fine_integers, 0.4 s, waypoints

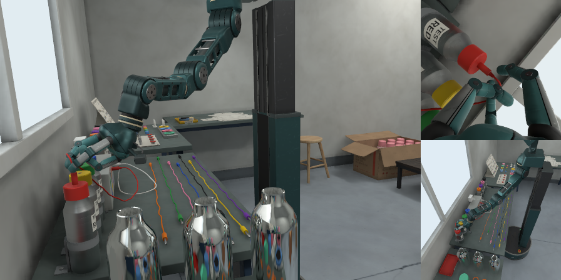R 606 474 242, 84 29 -46, 43 15 89, 32, tips 0 30 106, 19 11 150, -19 11 150. Base. Camera 497 1277 447, -25 -95 -20, -96 26 -5
60607,47436,24221,13112,18438,11241,3189,0,2951,10558,1885,1088,15032,-1857,1072,15000,0,0,0

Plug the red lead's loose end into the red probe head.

60545,47423,24169,13114,18466,11210,2691,0,2942,10610,1514,890,15217,-1581,907,15214,-2,0,7
